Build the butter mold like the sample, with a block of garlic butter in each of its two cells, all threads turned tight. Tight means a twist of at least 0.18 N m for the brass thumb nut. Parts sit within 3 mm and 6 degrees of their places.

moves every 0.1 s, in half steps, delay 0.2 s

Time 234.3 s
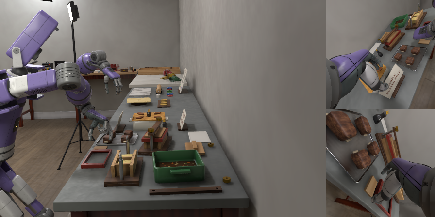C512 R423610621501583444600500500053t515500624i515593625m506543574r490541566e403533582 L427567706500600500415500552054t515488625i524419625m507419625r490460566e350547757

R500548500
R500532500
R500522500502500500500
R500514500
hold
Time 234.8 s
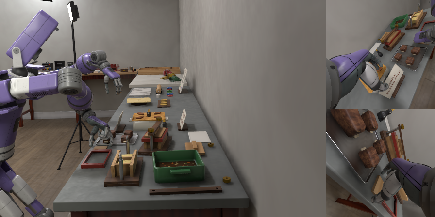C512 R423618621500583444600500500053t515500624i515593625m506543574r490541566e404538584 L427567706500600500415500552054t515488625i524419625m507419625r490460566e350547757

R500504498
Rt501505501i500495501
Rt501507501i500493501
hold
Rt502505500i501495500
Rt502504500
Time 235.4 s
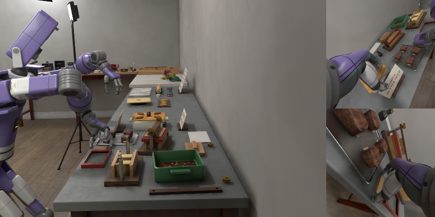C512 R423619622500583444600500500050t513502624i514590625m506543574r490541566e404539584 L427567706500600500415500552054t515488625i524419625m507419625r490460566e350547757

Rt502504500i501496500
Rt502505500i501495500
Ri501494500
Rt502506500
Ri501494500
Rt502506500i501494500
Ri501494500
Rt502505501i501494501
Rt502505501i501494501
hold
Rt502499500i501500500
Rt503505500i502494500
Rt503512499i502487499m500500497r500500497
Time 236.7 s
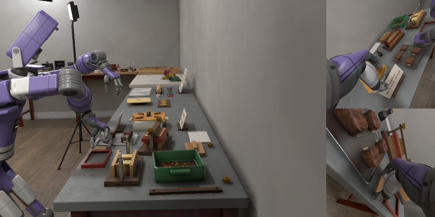C512 R423619622501583444600499500039t513509624i514583626m506543574r490541566e404539584 L427567706500600500415500552054t515488625i524419625m507419625r490460566e350547757

Rt503518499i503482498
Rm500500497r500500497
Rt503518498i503481497m500500497r500500497
Rm500500497
Rm500500497r500500497
R500498500i502481498m500500497r500500497
R500468498504500500500e497476486
R500430498510500498500t502518498m500500497r500501497e489446472
R500390496522500497500
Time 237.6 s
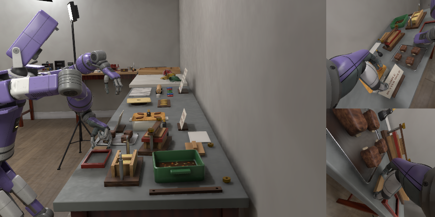C512 R423619621500583444600500500036t514511624i515581625m506543567r490541559e404539584 L427567706500600500415500552054t515488625i524419625m507419625r490460566e350547757

R500368494534498497500
R498366490542498498500m500501498r500501499
R505368486544498496500e448448394
R515390471542500496500e441466385
R526412449542500498500e433494375
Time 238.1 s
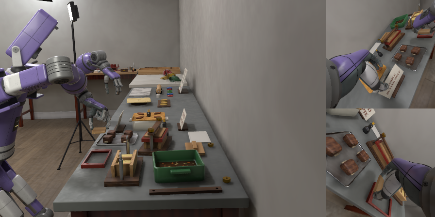C512 R424592621503594465600497501036t515511624i515581626m506544564r490542556e398523566 L427568706500600500415500552054t515488625i524419625m507419625r490460566e350546757

R543444420544500498500e423528367
R558472398544498496500e412554364
R567492383542498496500e407570380
R571498377542500496500e406568402
R571502375542500496500e415562426
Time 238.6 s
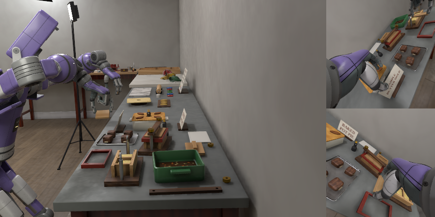C512 R431573610505600499600495500037t515511624i515581626m506544563r490542556e380525534 L427567706500600500415500552054t515488625i524419625m507419625r490460566e350547757

R571506377544498496500e428554447
R571504375544498496500e447540466
R571510377544500496500
R558532398544500496500
R541560430540500494500t500518498m500501500r500501500
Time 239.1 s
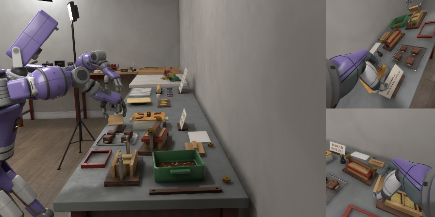C512 R449573580508593537600492499037t515511624i515581626m506544563r490542556e361539516 L427567706500600500415500552054t515488625i524419625m507419625r490460566e350547757

R522580461534500495500
R509584482526500497500
R500560498514500497500
R498534502
R500510502
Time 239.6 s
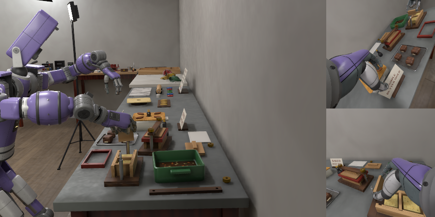C512 R460587562510573568599490496037t514511624i515581626m506545563r490543556e359550514 L427567706500600500415500552054t515488625i524419625m507419625r490460566e350547757

R500506502
hold
hold
hold
hold
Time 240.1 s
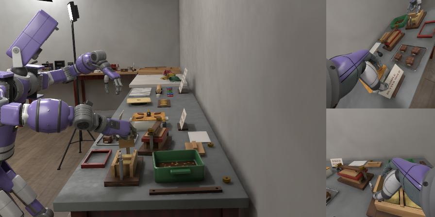C512 R460592562511571569599489496037t513511624i515581626m506545563r490543556e359553515 L427567706500600500415500552054t515488625i524419625m507419625r490460566e350547757

hold
R500506500
R500512500498500502500
R498516500498502502500
R498514502
R498510504
R500506506
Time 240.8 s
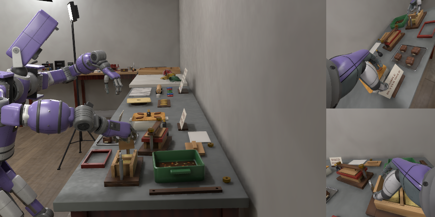C512 R460594562511572568599490495037t513511624i515581626m506545563r490543556e359553515 L427567706500600500415500552054t515488625i524419625m507419625r490460566e350547757

R500504508
hold
R500502504500500504500
R500502500500502510500
R504502498499502514500
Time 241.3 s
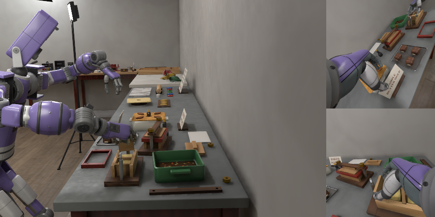C512 R460595563511572568599490495037t513511624i515581626m506545563r490543556e359553515 L427567706500600500415500552054t515488625i524419625m507419625r490460566e350547757

R506502498501502514500e518486507
R508500500502500510500
R504502500500494504500
R502504500502490500500
R502508498508490500500
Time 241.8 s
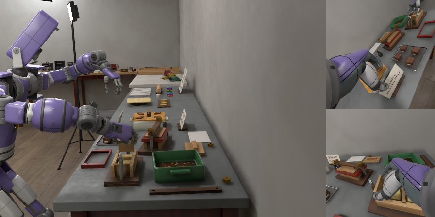C512 R461596563505573569600500494037t513511624i515581626m506545563r490543556e362551516 L427568706500600500415500552054t515488625i524419625m507419625r490460566e350548757

R500510490522496501500
R501514484532500499500
R499520484526504499500
R500524492516502499500
R500524498
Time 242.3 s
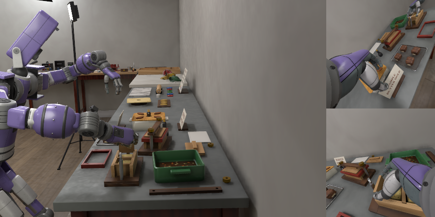C512 R461597562500563578600500499037t513511624i515581626m506545563r490543556e364556517 L427567706500600500415500552054t515488625i524419625m507419625r490460566e350548757

R500526500504500500500
R500516498e500516504
hold
hold
Rt503518498
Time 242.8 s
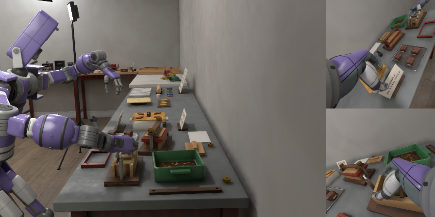C512 R461603561501557582600500498037t513511624i515581626m506545563r490543556e364562518 L427567706500600500415500552054t515488625i524419625m507419625r490460566e350547757

Rt502514499i501486499
R500498500t500505500i500495500
R500496498t499500500i500501500
Rt499499500i500501500
R500494500t500498500i500502500
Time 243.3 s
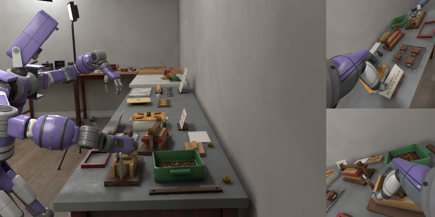C512 R461603561501557582600500498038t514511624i515582626m506545563r490543556e364562518 L427567706500600500415500552054t515488625i524419625m507419625r490460566e350547757

R500476500t500497500i500502500e494498496
R500458500t500494500i500506500m500499502r500499501e492492494
R498458500t501495500m500499505r500498505
R500468500t501497500m500500506r500497507
R500484500m500500506r500498507
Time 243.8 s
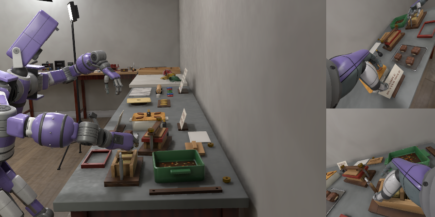C512 R461598561501557582600500498043t513507625i515585626m506545563r490543556e363561518 L427568706500600500415500552054t515488625i524419625m507419625r490460566e350548757

Rt501500500m500500506r500499505
Rm500499505r500500503
Rr500500502
hold
Rt500499500i501503500m500500505
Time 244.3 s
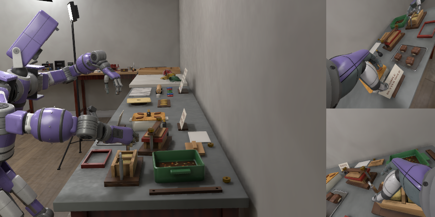C512 R461594561502557582600500498048t515504624i515589626m506544573r490540565e362559517 L427567706500600500415500552054t515488625i524419625m507419625r490460566e350548757

Rt500494500i504508500m499502521
Rt500488499i506513499m499522542
Rt500486498i506513498m500555545
Rt500489498i506509498m501554530
Ri504504499m501542510
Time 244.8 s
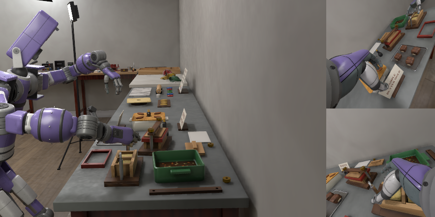C512 R461594561502557582600500498058t515498624i518597626m505546595r490540566e362559517 L427567706500600500415500552054t515488625i524419625m507419625r490460566e350548757

Rm501519500
hold
hold
hold
hold
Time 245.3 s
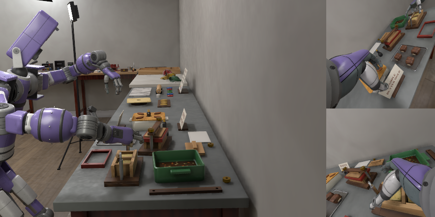C512 R461594561501557582600500498096t515488623i524606624m506605625r490540566e362560517 L427567706500600500415500552054t515488625i524419625m507419625r490460566e350548757

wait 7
R483474513486500499500
R465446527470500501500
R442424542456498500500
R428426551450498502500
R417452561446498502500
R413488562444500502500
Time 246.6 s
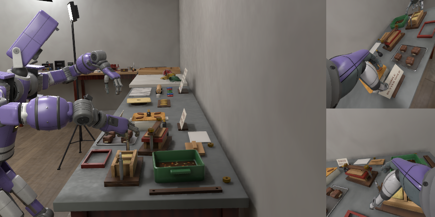C512 R454586565501570571600500499096t515488623i524606624m507606625r490540566e357552514 L427567706500600500415500552054t515488625i524419625m507419625r490460566e350548757

R422532559444500502500
R434566551444500502500
R446592544444498502500
R454600538448498502500e557508524
R469590529460498500500
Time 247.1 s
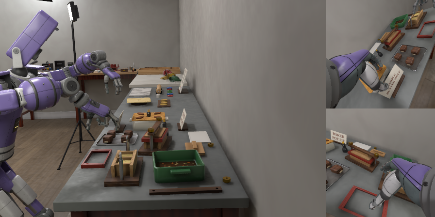C512 R436585577501594534600500499096t515488623i524606624m507606625r490540566e354546512 L427567706500600500415500552054t515488625i524419625m507419625r490460566e350548757

R483566515476498499500
R492544506
R496526502
R500512500
hold
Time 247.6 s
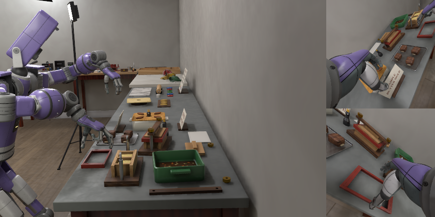C512 R427607583500600500600500500096t515488623i524606624m507606625r490540566e364550517 L427568706500600500415500552054t515488625i524419625m507419625r490460566e350547757

hold
hold
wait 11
R500504500
R500522502
R500542502498502500500
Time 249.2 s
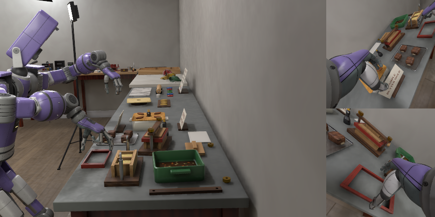C512 R427608583500600500600500500096t515488623i524606624m507606625r490540566e364550517 L427567706500600500415500552054t515488625i524419625m507419625r490460566e350547757

R500544500
R500536500
R500524500
R500514500
hold
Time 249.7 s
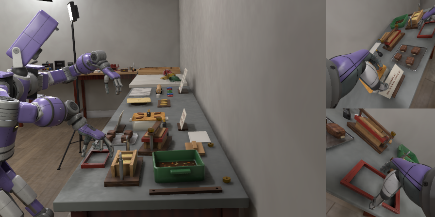C512 R427616583500600499600500499096t515488623i524606624m507606625r490540566e365554518 L427567706500600500415500552054t515488625i524419625m507419625r490460566e350547757

R500502500
Rt500509502i500493501m500497500
Rt500512502i500490501m500495500
Rm500494500
Rt500502500i500498500m500494500
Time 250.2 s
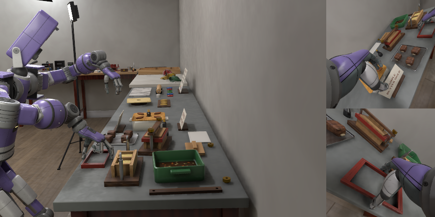C512 R427618583500600499600500499096t515488623i524605624m507606625r490540566e365555518 L427567706500600500415500552054t515488625i524419625m507419625r490460566e350547757

Ri499498501m500494500
Rt501505501i499494501m500498500
Rt500511502i499491502m500497501r500500499
Rt500518503i500490502m500496501r500500497
Rt500519502m500494501
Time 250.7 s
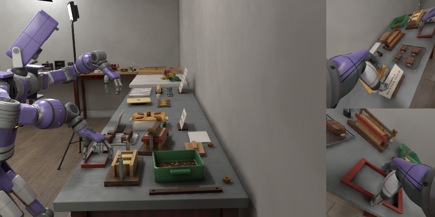C512 R427618583500600499600500499092t515493624i524600625m506600625r490540566e365555518 L427567706500600500415500552054t515488625i524419625m507419625r490460566e350547757

Ri500489501r500500497
Rt501516501r500500497
hold
Ri499489502r500500497
R500494500
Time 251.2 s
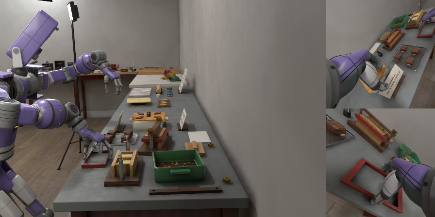C512 R427618583500600499600500499089t514495624i525599625m507600626r490540562e365555518 L427567706500600500415500552054t515488625i524419625m507419625r490460566e350547757

R504466496t501516502r500501497
R510430488e490464492
R523398473
R536384459r500501498
R546382450
